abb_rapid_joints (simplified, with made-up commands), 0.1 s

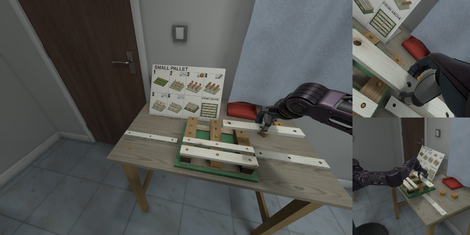R joints 122 69 -118 107 73 -64 53, 518 -325 144, 0 1 -100, 98 -20 0, 35, tips 13 15 104, 20 63 105, 5 63 105, -9 35 48, -18 34 43. Torso joints 547. Base. Camera 137 -3 485, 79 0 -61, 0 -100 0
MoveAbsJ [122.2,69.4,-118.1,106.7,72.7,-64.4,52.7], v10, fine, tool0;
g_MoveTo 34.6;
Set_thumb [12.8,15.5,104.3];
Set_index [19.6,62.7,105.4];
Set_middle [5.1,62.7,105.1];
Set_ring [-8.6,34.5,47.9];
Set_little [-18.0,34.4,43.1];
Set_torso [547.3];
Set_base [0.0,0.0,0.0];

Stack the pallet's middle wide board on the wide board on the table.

MoveAbsJ [120.8,76.6,-117.8,102.7,73.6,-61.7,41.9], v400, fine, tool0;
g_MoveTo 19.8;
Set_thumb [14.4,36.8,99.0];
Set_index [18.5,51.4,102.5];
Set_middle [5.3,51.4,101.4];
Set_ring [-8.4,34.2,48.1];
Set_little [-17.7,34.5,42.9];
Set_base [0.1,0.1,0.0];
